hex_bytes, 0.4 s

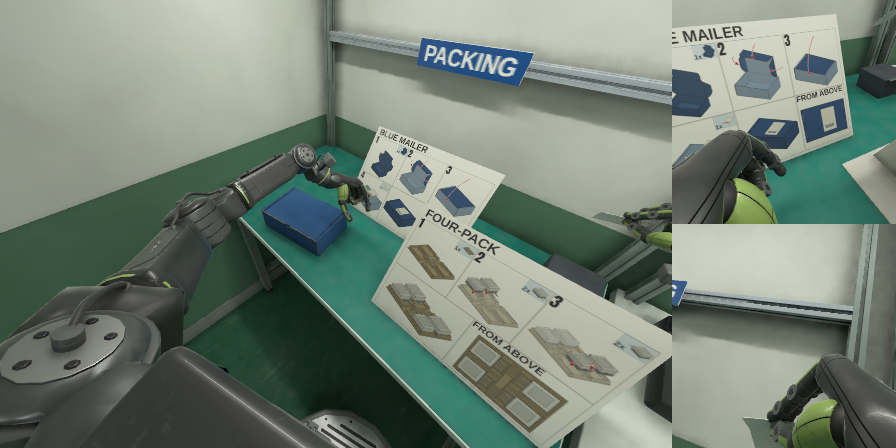R 607 345 356, 4 48 88, 43 -80 42, 0, tips 14 40 124, 22 48 125, 6 52 124, -10 42 56, -22 42 51. L 65 481 525, 34 82 -46, -79 -1 -61, 35, tips 15 -13 124, 15 -81 125, 6 -43 74, -10 -40 66, -21 -39 60. Base. Camera 627, 0 71 70, 100 0 0

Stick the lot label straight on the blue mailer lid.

BDF86A6307EC816824FFF8008008008008008008008008008008008008008008007FC8067FE8087F180FA4D800800800800800800800800800800800800800800800800800800
